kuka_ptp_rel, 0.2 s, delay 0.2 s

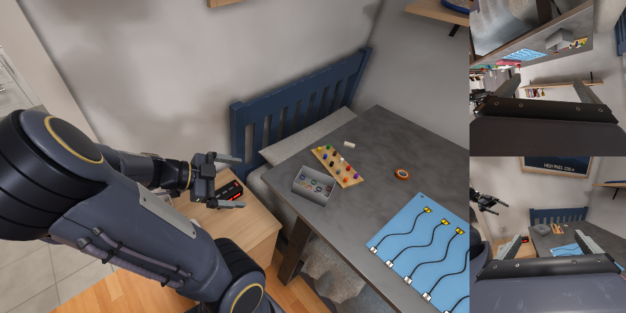R joints 15 17 -2 124 74 74 27, 418 -94 260, 24 97 -7, 96 -23 14, 110. L joints 11 -26 -79 130 40 69 29, 214 401 204, 87 -28 -40, 40 89 23, 110. Torso joints 521. Camera 39 71 698, 31 61 -73, 88 -47 -2

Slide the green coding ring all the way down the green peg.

L: PTP_REL {A1 0.16, A2 4.43, A3 8.77, A4 -3.20, A5 -8.93, A6 -3.99, A7 0.16}
